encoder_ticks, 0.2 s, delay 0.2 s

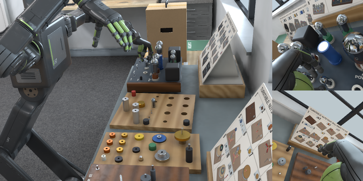R joints 130 65 -85 105 -93 104 -129, 423 -336 453, 0 0 -100, 97 -26 0, 96, tips 15 -12 123, 21 106 124, 4 106 125, -13 107 122, -28 104 102. L joints 89 89 -101 122 45 -71 84, 414 448 124, 2 0 -100, -77 -63 -2, 23, tips 13 -28 124, 25 -67 125, 5 -66 125, -10 -42 57, -22 -41 52. Torso joints 439. Base. Camera 650 -1253 735, -16 89 -42, 99 14 -7
3529,2789,1086,3248,993,3235,585,96,15,-12,123,21,106,124,4,106,125,-13,107,122,-28,104,102,3055,3055,902,3435,2558,1240,3001,23,13,-28,124,25,-67,125,5,-66,125,-10,-42,57,-22,-41,52,439,0,0,2048

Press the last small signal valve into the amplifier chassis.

3524,2794,1084,3257,990,3229,589,96,15,-12,123,21,106,124,4,106,125,-13,107,122,-28,104,102,3126,2989,974,3480,2648,1083,3011,34,14,-22,125,24,-71,125,6,-73,126,-10,-40,64,-22,-39,57,443,0,0,2048
